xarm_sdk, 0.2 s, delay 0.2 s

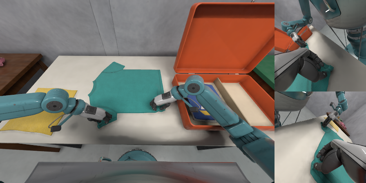R 396 -120 16, 0 0 -100, 4 100 0, 18, tips 15 31 124, 21 63 125, 4 64 125. L 326 179 15, 1 0 -100, -3 100 0, 18, tips 15 -30 124, 21 -63 125, 4 -64 125. Base. Head 0 54. Camera 174 0 491, 58 0 -81, 0 -100 0
right.set_servo_cartesian([396.4, -120.0, 15.6, 179.9, -0.1, 177.6])
right.set_gripper_position(155)
right.move_thumb(15.1, 30.9, 123.8)
right.move_index(21.1, 63.2, 124.8)
right.move_middle(4.2, 63.7, 124.8)
left.set_servo_cartesian([325.5, 179.1, 15.5, -179.8, 0.3, -178.1])
left.set_gripper_position(161)
left.move_thumb(15.0, -30.2, 124.0)
left.move_index(21.3, -63.1, 124.8)
left.move_middle(4.4, -63.6, 124.7)
base.move(0.0, 0.0, 0.0)
head.move(0.1, 54.5)

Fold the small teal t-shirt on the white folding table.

right.set_servo_cartesian([396.3, -116.8, 14.0, 179.9, -0.2, 177.6])
right.set_gripper_position(0)
right.move_thumb(18.1, 62.4, 111.2)
right.move_index(20.1, 43.0, 117.3)
right.move_middle(4.3, 53.8, 121.2)
left.set_servo_cartesian([325.5, 175.7, 14.9, -179.8, 0.2, -178.1])
left.set_gripper_position(0)
left.move_thumb(19.1, -63.0, 110.4)
left.move_index(20.2, -43.0, 117.2)
left.move_middle(4.4, -52.9, 120.1)
base.move(-0.1, 0.2, 0.0)
head.move(-0.1, 54.4)
